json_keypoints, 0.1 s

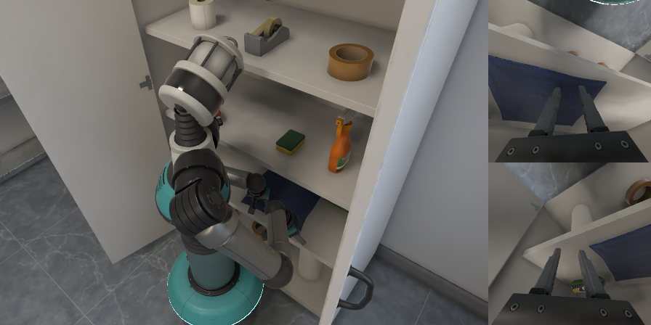R 332 59 56, 45 9 -89, -20 98 0, 36. L 209 249 49, 12 36 -93, -95 32 0, 36. Camera 94 -660 1170, 4 72 -70, 99 -10 -4
{"right": {"points": [277.7, 48.1, 162.7, 337.0, 31.5, 56.0, 326.0, 86.2, 55.9]}, "left": {"points": [194.9, 206.1, 160.4, 183.0, 257.8, 49.3, 235.7, 240.3, 49.4]}}

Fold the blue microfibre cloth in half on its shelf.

{"right": {"points": [274.2, 96.0, 150.4, 337.4, 77.8, 46.2, 328.9, 133.0, 46.3]}, "left": {"points": [168.9, 239.1, 153.7, 151.3, 283.3, 40.1, 205.6, 271.3, 40.6]}}
